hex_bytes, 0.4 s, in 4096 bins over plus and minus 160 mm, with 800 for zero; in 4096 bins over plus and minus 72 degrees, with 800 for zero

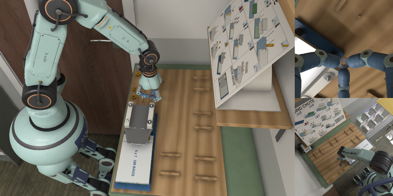R -32 828 712, 1 100 1, 100 -1 7, 14, tips 0 -15 132, 13 7 132, -13 7 132. Base. Camera 932, -5 76 65, 100 6 0

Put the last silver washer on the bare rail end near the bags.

42F4366D9800800800FFF800800800800800800800800800800800800
